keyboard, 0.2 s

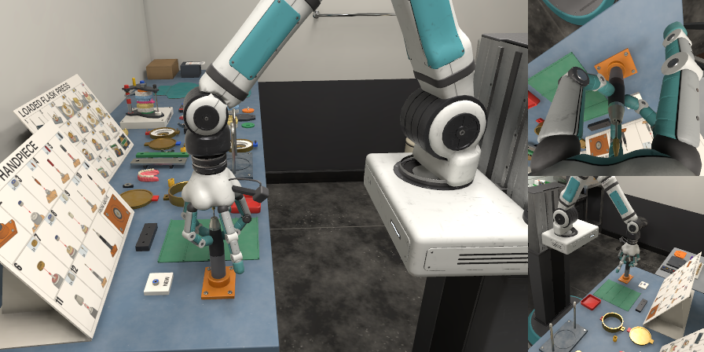R -97 450 651, 0 100 0, -98 0 -19, 20, tips 0 -17 133, 95 -31 143, 11 14 133, -11 15 133, -100 -33 140. Base. Camera 558, -1 44 90, 100 1 0

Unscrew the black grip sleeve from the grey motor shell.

> q22 x15 index -2 0 0 little 1 0 0
